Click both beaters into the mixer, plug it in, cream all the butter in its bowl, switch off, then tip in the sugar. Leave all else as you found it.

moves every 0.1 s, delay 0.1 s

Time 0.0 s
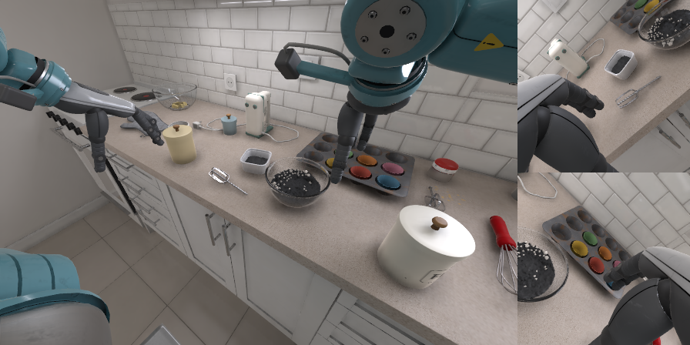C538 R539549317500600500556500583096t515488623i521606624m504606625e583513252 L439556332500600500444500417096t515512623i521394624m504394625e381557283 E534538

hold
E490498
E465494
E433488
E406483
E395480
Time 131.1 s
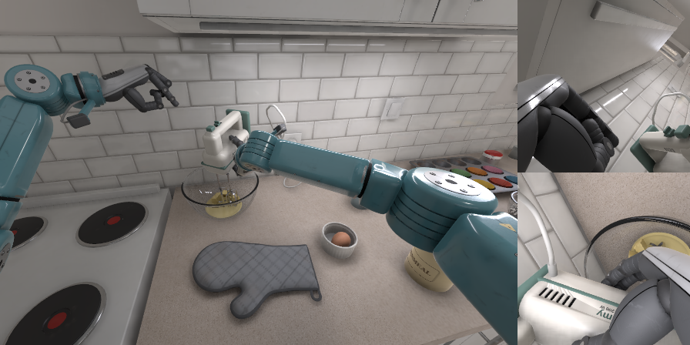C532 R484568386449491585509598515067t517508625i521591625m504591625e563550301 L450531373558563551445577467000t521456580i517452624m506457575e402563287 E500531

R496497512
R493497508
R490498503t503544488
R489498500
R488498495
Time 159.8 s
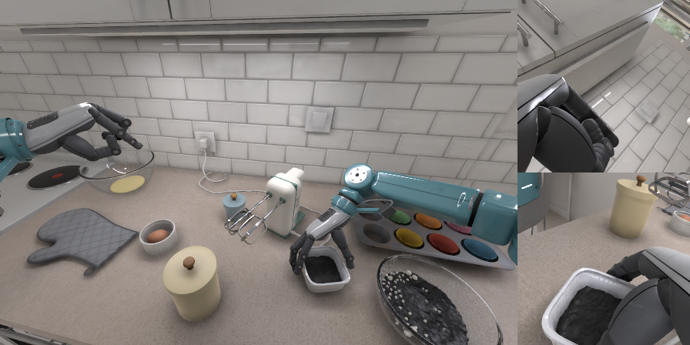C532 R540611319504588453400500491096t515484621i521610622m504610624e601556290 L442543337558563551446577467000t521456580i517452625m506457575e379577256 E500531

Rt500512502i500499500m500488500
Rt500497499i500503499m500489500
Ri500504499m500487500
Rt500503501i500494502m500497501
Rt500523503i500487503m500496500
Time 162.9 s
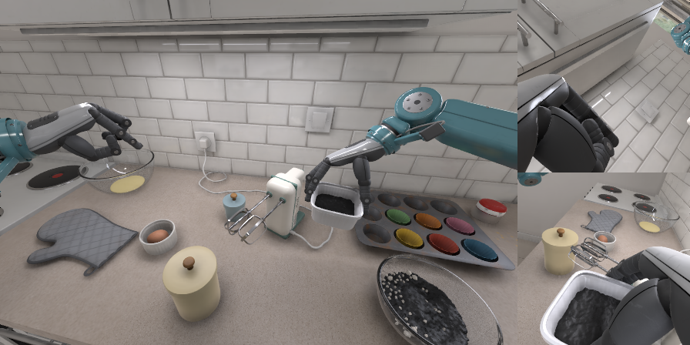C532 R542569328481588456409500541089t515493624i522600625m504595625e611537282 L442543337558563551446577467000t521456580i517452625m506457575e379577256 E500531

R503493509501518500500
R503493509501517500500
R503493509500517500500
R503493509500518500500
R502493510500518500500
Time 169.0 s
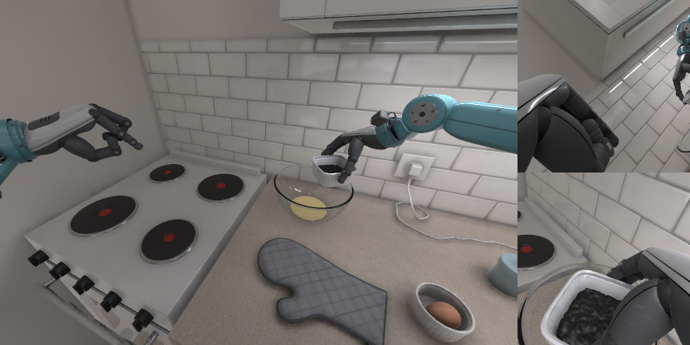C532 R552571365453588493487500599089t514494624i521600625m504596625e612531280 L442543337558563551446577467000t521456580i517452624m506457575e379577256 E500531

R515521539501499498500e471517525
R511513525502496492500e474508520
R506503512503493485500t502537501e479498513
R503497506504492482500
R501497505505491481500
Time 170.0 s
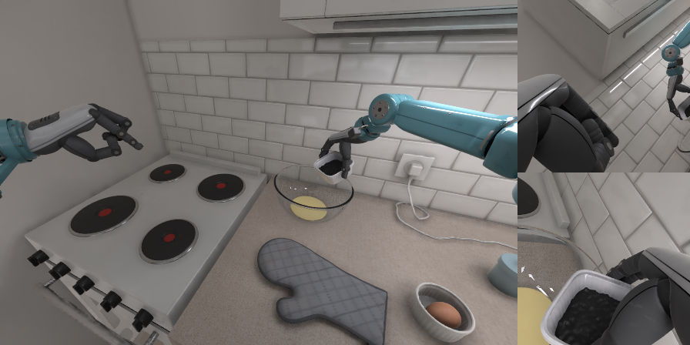C532 R560580383493600497467500594089t515494624i521600625m504596625e593534293 L442543337558563551446577467000t521456580i517452624m506457575e379577256 E500531

hold
hold
hold
R499499501502496494500
R498500503505493487500
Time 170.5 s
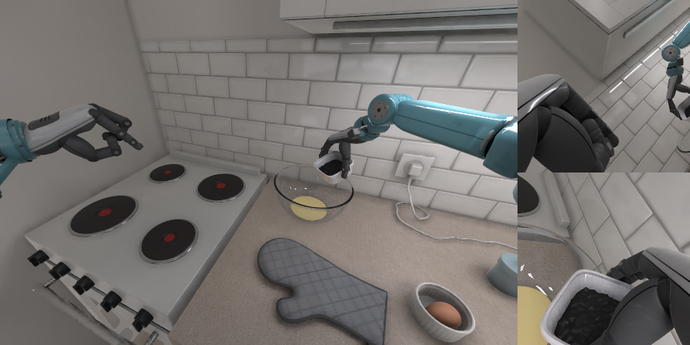C532 R560580383494600498467500594089t515494624i521600625m504596625e593534293 L442543337558563551446577467000t521456580i517452624m506457575e379577256 E500531

R497500504506492485500
R497501504507492485500
R498502503507492486500e496491500
R497503502507493487500
R497502502507493488500
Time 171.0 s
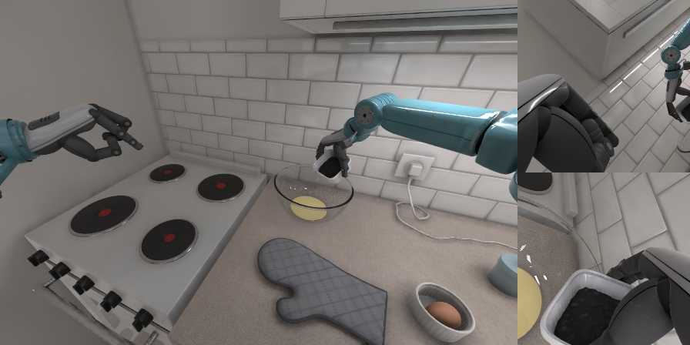C532 R560581385518598509454500589089t516494624i521600625m504596625e590531293 L442543337558563551446577467000t521456580i517452625m506457575e379577256 E500531

R496503502507493488500
R497503502507494489500
R496503501507494490500
R496503501506494490500
R497503501506494490500
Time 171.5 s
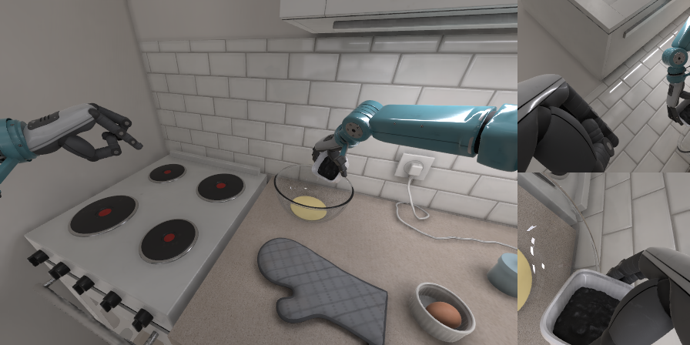C532 R559583387536590525444500583089t516494624i521601625m504596625e589528293 L442543337558563551446577467000t521456580i517452625m506457575e379577256 E500531

R497503501507495492500e503502500
R497502500507496492500
R496501499506496493500
R495499499506495493500
R495498499506495493500
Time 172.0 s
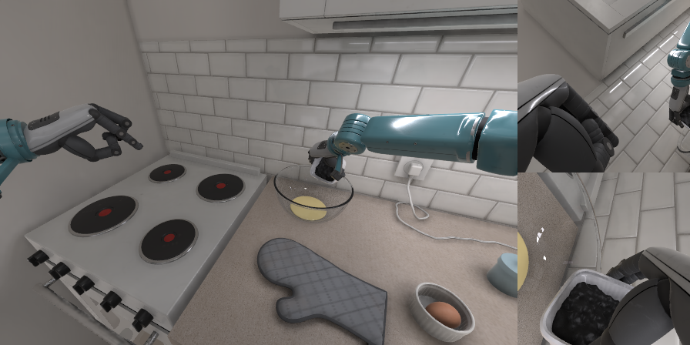C532 R558584388546580539436500577089t516494624i521601625m504596625e589528293 L442543337558563551446577467000t521456580i517452624m506457575e379577256 E500531

R496498498506495493500e504501499
R496498498506495493500e505505500
R496498498507496493500e506507500
R495499497507496493500e503503500
R494497497507496493500e502501500
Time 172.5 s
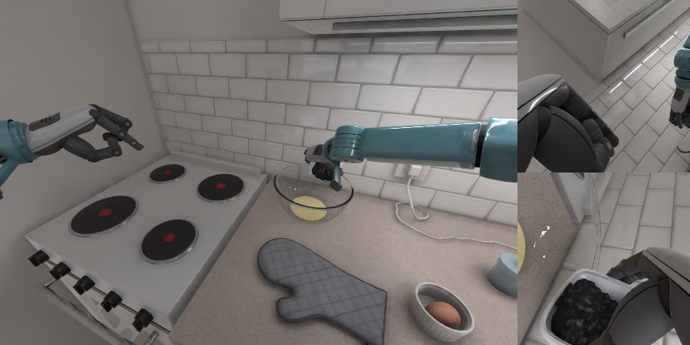C532 R556583388552568552430500571089t516494624i521601625m504596625e591529292 L442543337558563551446577467000t521456580i517452624m506457575e379577256 E500531

R495497497507495494500e502501500
R496499497507495494500
R496499497507495494500t499537501
R496499497507496494500
R496499497507496494500
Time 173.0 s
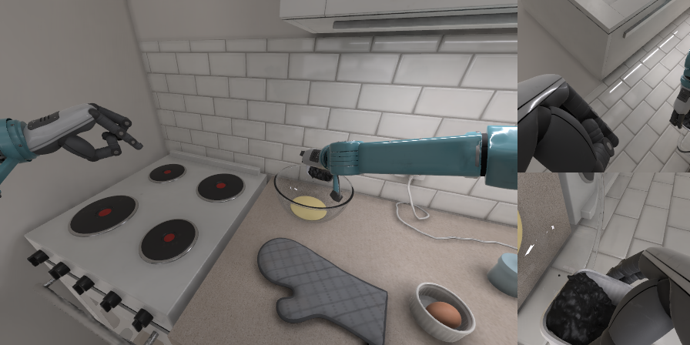C532 R553582387554554564424500565089t516494624i521601625m504596625e593530292 L442543337558563551446577467000t521456580i517452624m506457575e379577256 E500531

R496499496507495494500
R495499496508495493500
R494499495509495493500
R494498494510494493500
R495496493510494493500
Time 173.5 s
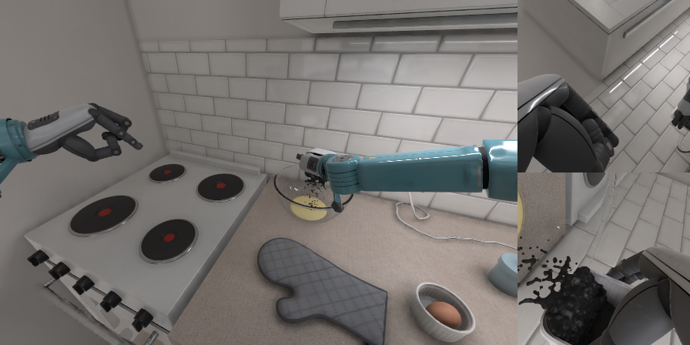C532 R550581385553538576418500558089t516494624i521601625m504596625e595533291 L442543337558563551446577467000t521456580i517452624m506457575e379577256 E500531

R495496492511494493500
R494497491512493493500
R494497491512493493500
R495497491513493493500e506508498
R496497490513493494500e507508497
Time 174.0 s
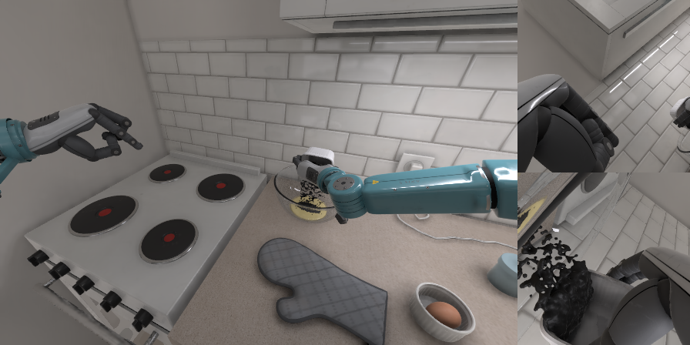C532 R547578382547515587412500547089t516494624i521601625m504596625e599538290 L442543337558563551446577467000t521456580i517452624m506457575e379577256 E500531

R496498490513494494500e506511498
R496498491512495495500e504510499
R497499493511497495500
R498500495508499496500
R499501497505500497500t498537501i499479503e501510500
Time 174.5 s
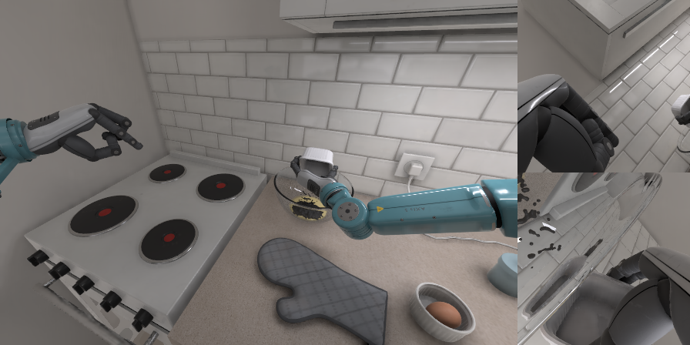C532 R545576377538490592408500538089t516494624i521601625m504596625e602542290 L442543337558563551446577467000t521456580i517452624m506457575e379577256 E500531

R500500498503500499500
R501500500
hold
hold
hold
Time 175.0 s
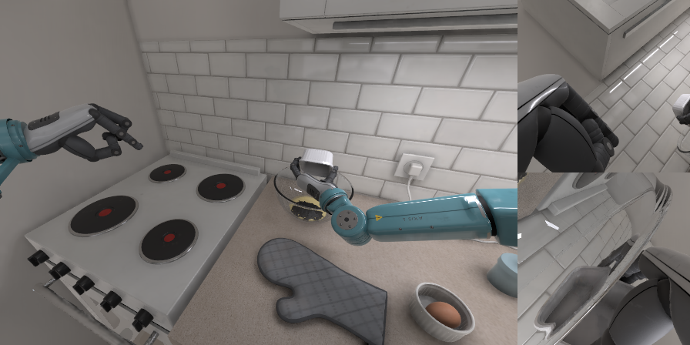C532 R545577376538484591408500538089t515494624i521601625m504596625e602546290 L442543337558563551446577467000t521456580i517452625m506457575e379577256 E500531

hold
hold
hold
hold
Rt502536501i499476503
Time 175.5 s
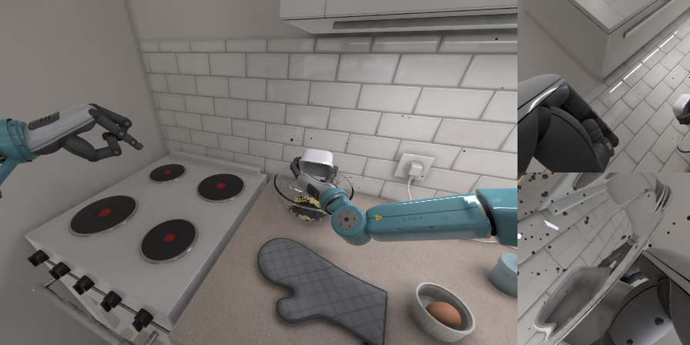C532 R545577376538485591408500538089t515494624i521601625m504596625e602546290 L442543337558563551446577467000t521456580i517452624m506457575e379577256 E500531

hold
hold
hold
hold
hold
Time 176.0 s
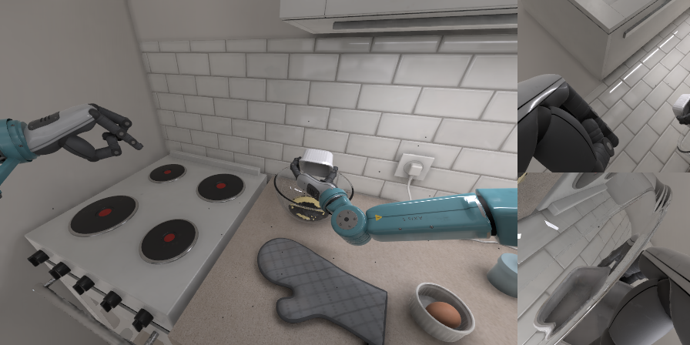C532 R545577376538485591408500538089t516494624i521600625m504596625e602546290 L442543337558563551446577467000t521456580i517452624m506457575e379577256 E500531

hold
hold
hold
hold
hold
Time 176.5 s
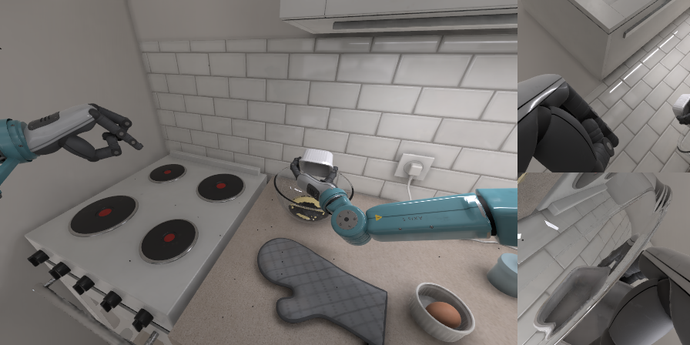C532 R545577376538485591408500538089t516494624i521600625m504596625e602546290 L442543337558563551446577467000t521456580i517452624m506457575e379577256 E500531

hold
hold
hold
hold
hold
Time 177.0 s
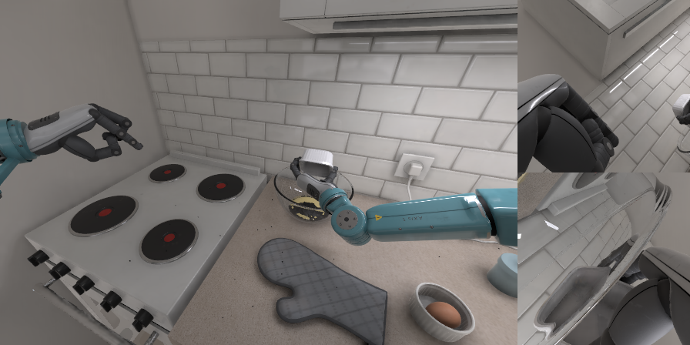C532 R545577376538485591408500538089t516494624i521600625m504596625e602546290 L442543337558563551446577467000t521456580i517452624m506457575e379577256 E500531

hold
hold
hold
hold
hold
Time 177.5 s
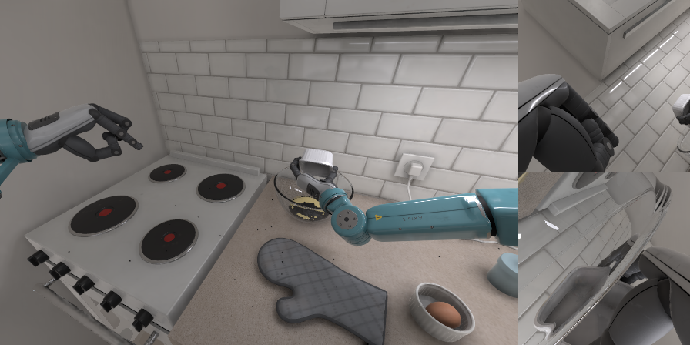C532 R545577376538485591408500538089t516494624i521600625m504596625e602546290 L442543337558563551446577467000t521456580i517452624m506457575e379577256 E500531

hold
hold
R502493504493501503500
R504488510485503506500
R505486514481507509500
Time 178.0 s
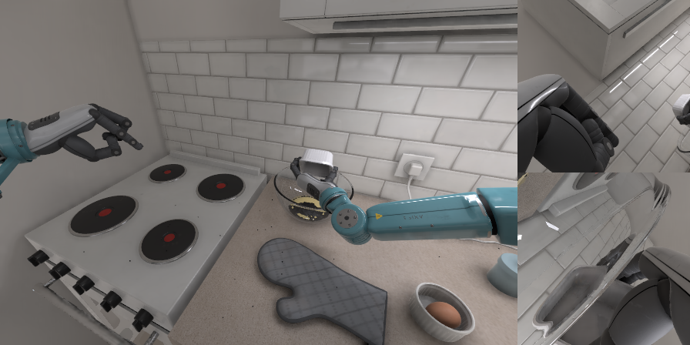C532 R545576377539489592408500539089t516494624i521600625m504596625e602544289 L442543337558563551446577467000t521456580i517452625m506457575e379577256 E500531

R507489516478511511500e489472502
R509491517476513513500e484469503
R512491516476514515500e484471501 Le500500500
R513490513476514517500e485474500
R514489511476515519500e485478500
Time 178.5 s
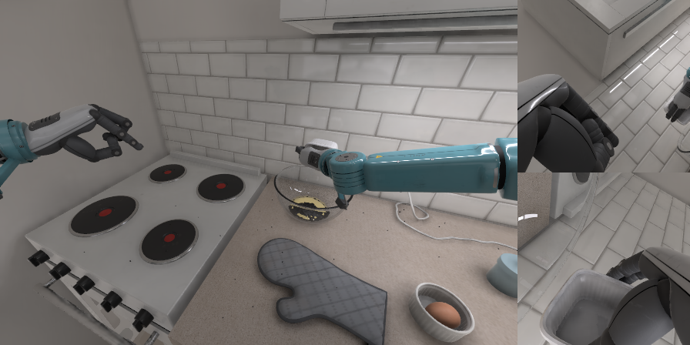C532 R550572385553533578417500556089t516494624i521600625m504596625e597530290 L442543337558563551446577467000t521456580i517452624m506457575e379577256 E500531

R514488509477515520500e485483501
R512489504478514522500e489491502
R504490491483512523500e501494497
R496492478487511522500e509493493
R493491471490510522500
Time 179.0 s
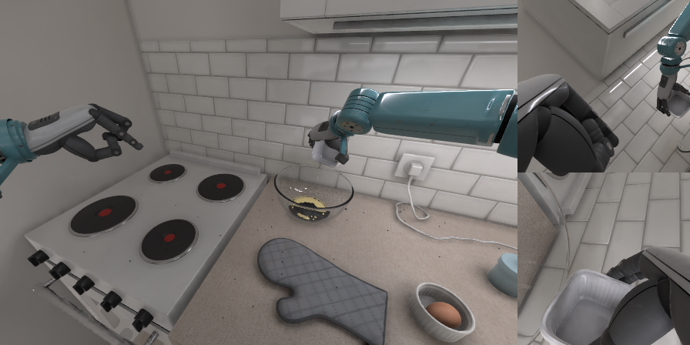C532 R556568386547577543434498575089t516494624i521600625m504596625e592522290 L442543337558563551446577467000t521456580i517452624m506457575e379577256 E500531

R492491470490510522500
R493493471490510521500
R493493472490510521500
R493492471490510522500
R494493470489510522500
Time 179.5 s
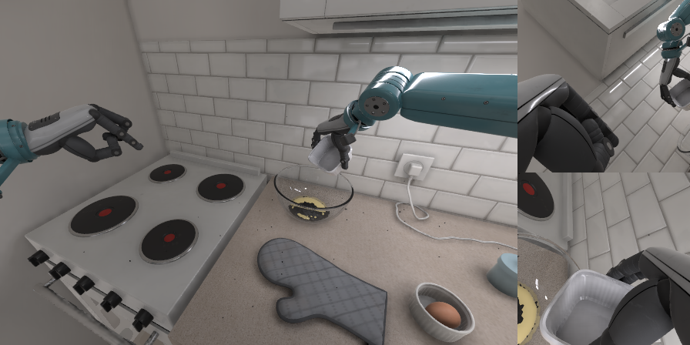C532 R551565370517596520452490587089t516494624i521600625m504596625e601521284 L442543337558563551446577467000t521456580i517452625m506457575e379577256 E500531

R494493471489510522500e519500485
R493494471490510521500
R493494471490510521500
R493494471490510522500
R494495470489510522500
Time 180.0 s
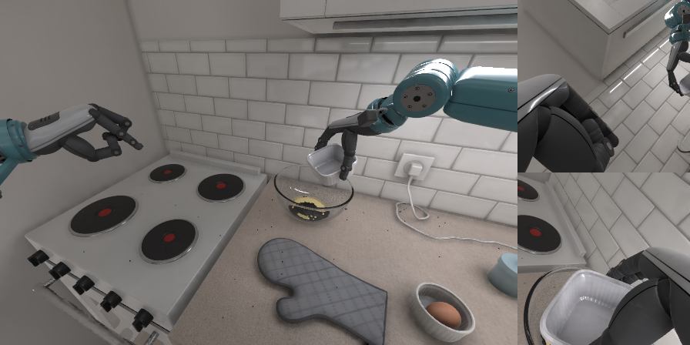C532 R546561354480598502473492596089t516494624i521600625m504596625e612522276 L442543337558563551446577467000t521456580i517452624m506457575e379577256 E500531

R494495472490509520500
R496497483494506512500
R498498494498502505500
hold
hold
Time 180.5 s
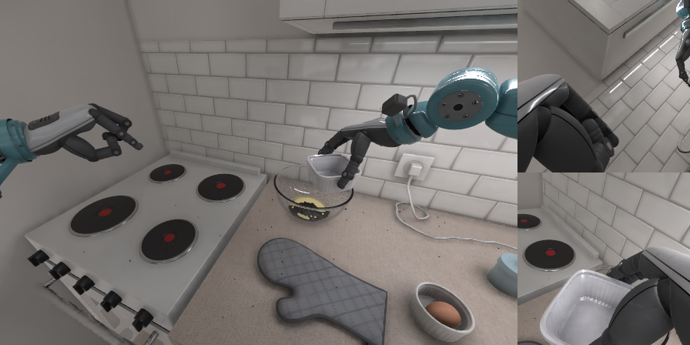C532 R542559342453588494487500599089t516494624i521600625m504596625e620526269 L442543337558563551446577467000t521456580i517452625m506457575e379577256 E500531

hold
hold
R500500500
hold
hold
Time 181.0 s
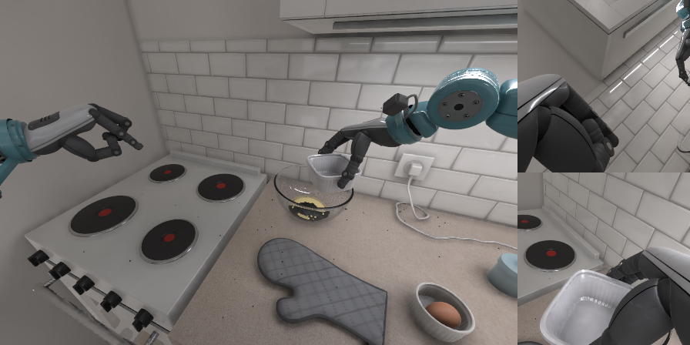C532 R542559342453588494487500599089t516494624i521600625m504596625e620526269 L442543337558563551446577467000t521456580i517452625m506457575e379577256 E500531

hold
hold
hold
hold
hold
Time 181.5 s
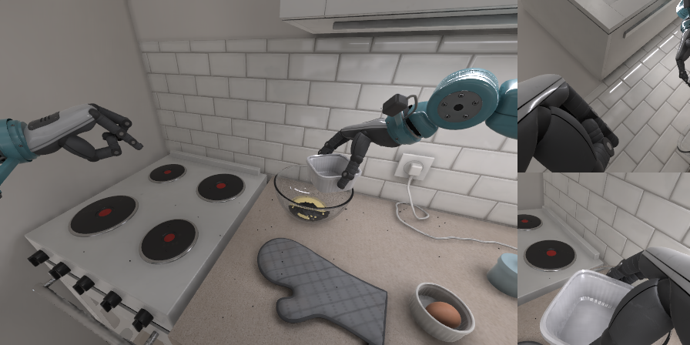C532 R542559342453588494487500599089t516494624i521600625m504596625e620526269 L442543337558563551446577467000t521456580i517452624m506457575e379577256 E500531

hold
hold
hold
hold
hold
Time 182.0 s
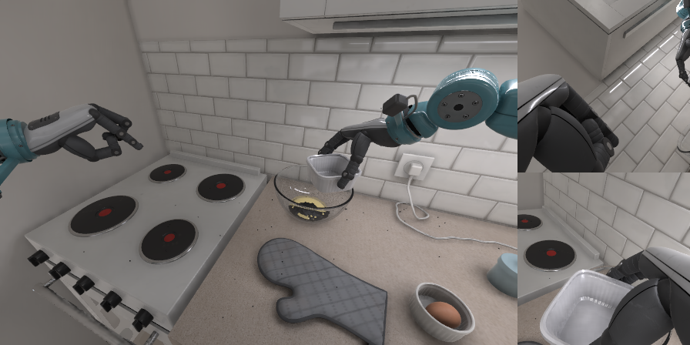C532 R542559342453588494487500599089t516494624i521600625m504596625e620526269 L442543337558563551446577467000t521456580i517452624m506457575e379577256 E500531

hold
hold
hold
hold
hold
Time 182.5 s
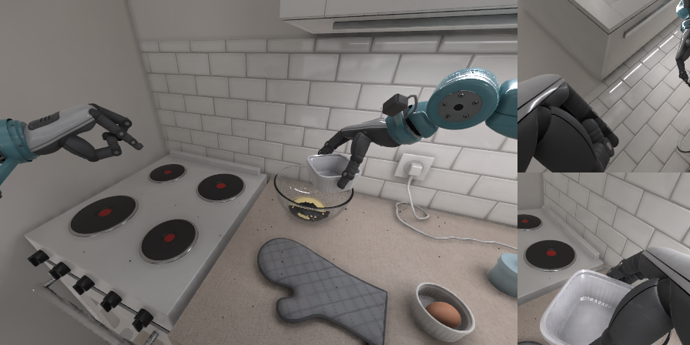C532 R542559342453588494487500599089t516494624i521600625m504596625e620526269 L442543337558563551446577467000t521456580i517452624m506457575e379577256 E500531

hold
hold
B499497499
B497491498
B495484497
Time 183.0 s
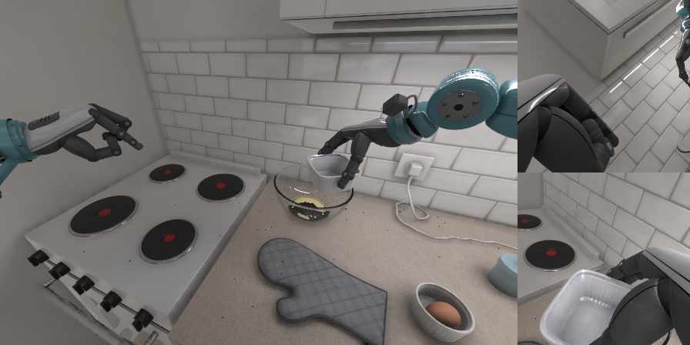C532 R542559342453588494487500599089t516494624i521600625m504596625e620526269 L442543337558563551446577467000t521456580i517452624m506457575e380577256 E500531

B493477496
B491470494
B488464493
B486459492
B485454490
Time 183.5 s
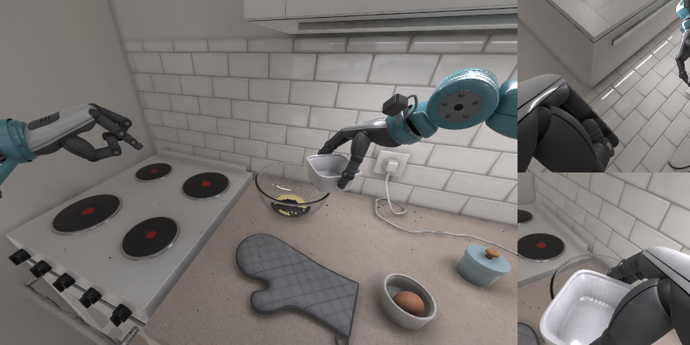C532 R542559342453588494487500599089t516494624i521600625m504596625e620526269 L442543337558563551446577467000t521456580i517452624m506457575e380577256 E500531

B484449489
B482444489
B480441489
B480438488
B479436487
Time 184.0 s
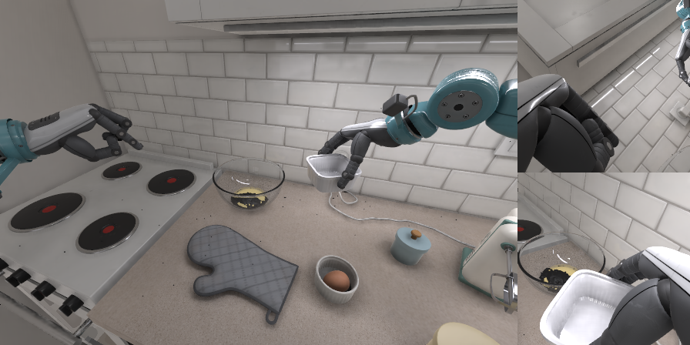C532 R542559342453588494487500599089t516494624i521600625m504596625e620526269 L442543337558563551446577467000t521456580i517452625m506457575e379577256 E500531

B479435486
B478434486
B478434487
B479436487
B480438487
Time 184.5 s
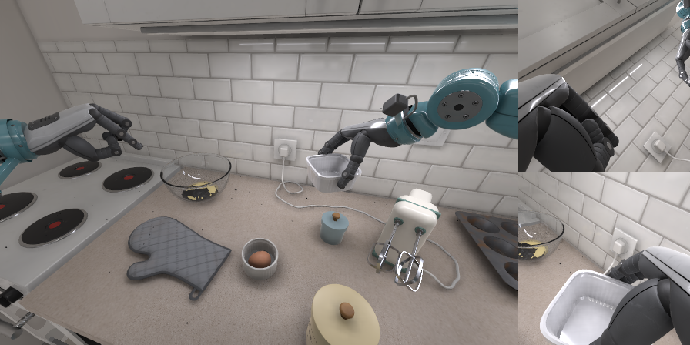C532 R542559342453588494487500599089t516494624i521600625m504596625e620526269 L442543337558563551446577467000t521456580i517452624m506457575e379577256 E500531

B480440488
B481443489
B483446489
B484451490
B486456491
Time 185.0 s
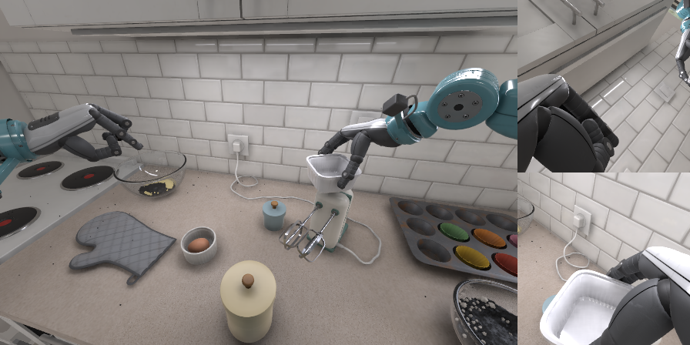C532 R542559343453588494487500599089t516494624i521600625m504596625e619526270 L442543337558563551446577467000t521456580i517452624m506457575e379577256 E500531

B488462492
B490468494
B492474495
B494481496
B496488497
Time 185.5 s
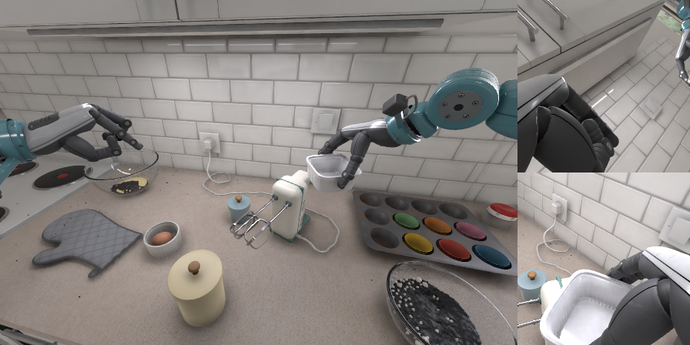C532 R542559342453588494487500599089t516494624i521600625m504596625e619526269 L442543337558563551446577467000t521456580i517452624m506457575e379577256 E500531

B498494499
hold
hold
hold
hold
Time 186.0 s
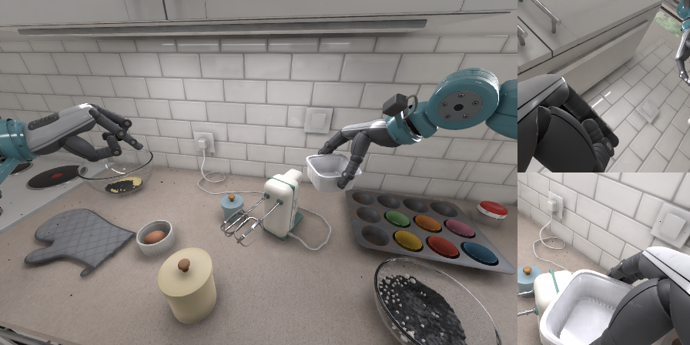C532 R542559342453588494487500599089t516494624i521600625m504596625e620526269 L442543337558563551446577467000t521456580i517452624m506457575e379577256 E500531

hold
hold
hold
hold
hold
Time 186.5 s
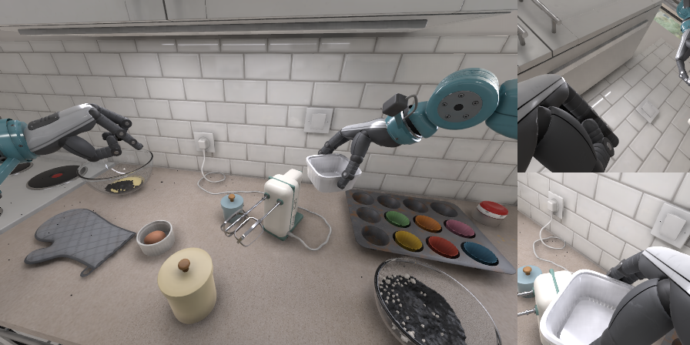C532 R542559342453588494487500599089t516494624i521600625m504596625e620526269 L442543337558563551446577467000t521456580i517452625m506457575e379577256 E500531

hold
hold
hold
hold
hold
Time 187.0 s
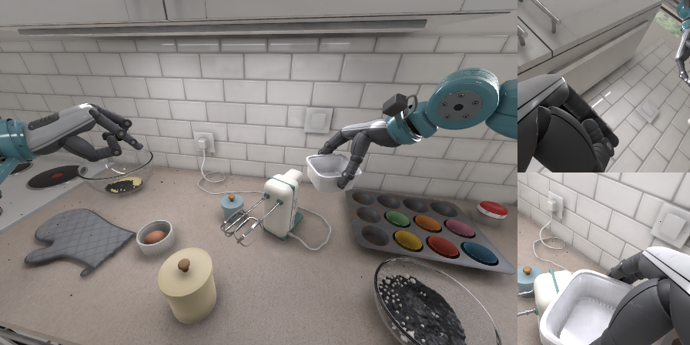C532 R542559342453588494487500599089t516494624i521600625m504596625e620526269 L442543337558563551446577467000t521456580i517452624m506457575e379577256 E500531

hold
hold
hold
hold
hold
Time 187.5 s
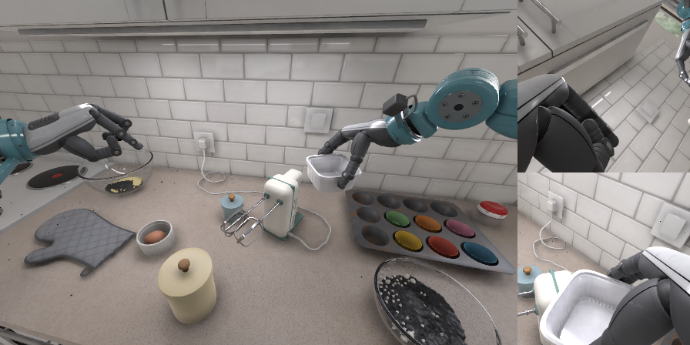C532 R542559342453588494487500599089t516494624i521600625m504596625e620526269 L442543337558563551446577467000t521456580i517452625m506457575e379577256 E500531

hold
hold
hold
hold
hold
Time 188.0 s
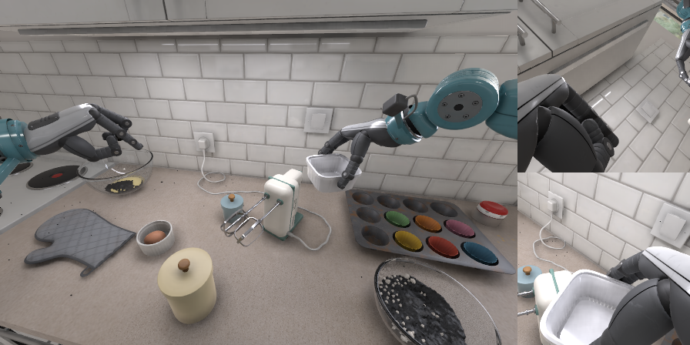C532 R542559342453588494487500599089t516494624i521600625m504596625e620526269 L442543337558563551446577467000t521456580i517452625m506457575e379577256 E500531

hold
hold
hold
hold
hold
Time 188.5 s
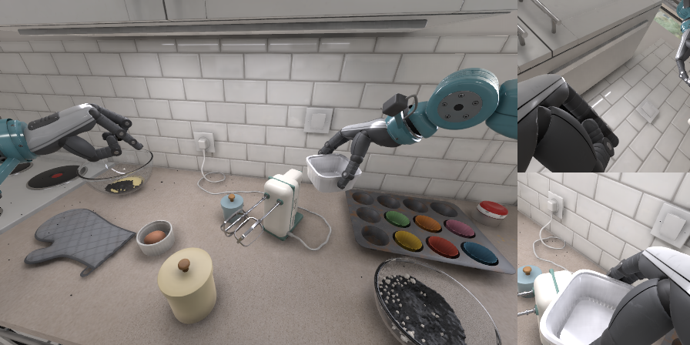C532 R542559342453588494487500599089t516494624i521600625m504596625e620526269 L442543337558563551446577467000t521456580i517452624m506457575e379577256 E500531

R500501499500498500500
R499510494500488500500
R498519488500478500500
R498524486500473500500
R497524486500471500500
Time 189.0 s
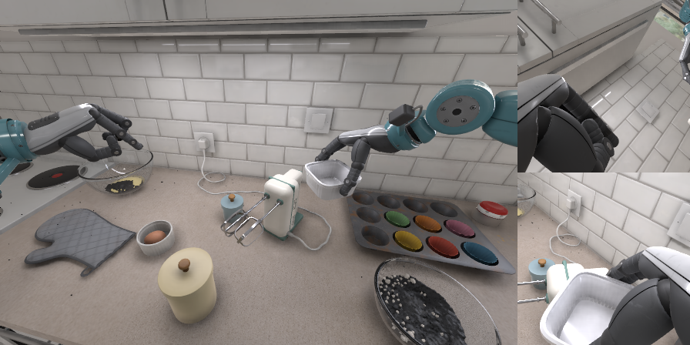C532 R542563340455588486470500595089t516494624i521600625m504596625e621530270 L442543337558563551446577467000t521456580i517452625m506457575e379577256 E500531

R496524485500471500500
R496524485500471500500
R496525485500471500500e491514513
R496525485500471500500
R496524485500472500500
